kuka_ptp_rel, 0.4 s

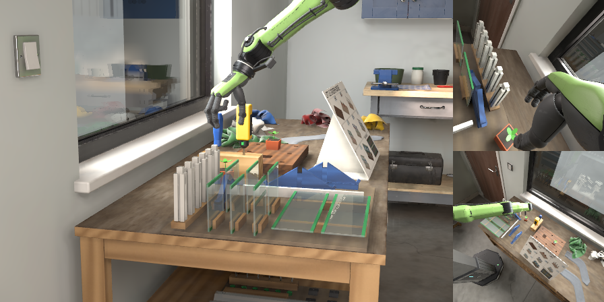R joints -55 80 42 34 101, 198 -756 197, -4 2 -100, 91 -41 -4, 61, tips 15 9 124, 24 84 125, 7 84 125, -10 40 66. Torso joints 871. Base. Camera 1503 351 451, -75 -64 -19, -65 76 0

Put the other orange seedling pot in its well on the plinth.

PTP_REL {A1 -1.16, A2 -0.70, A3 4.01, A4 -12.50, A5 11.77}
GRIP(60.5)
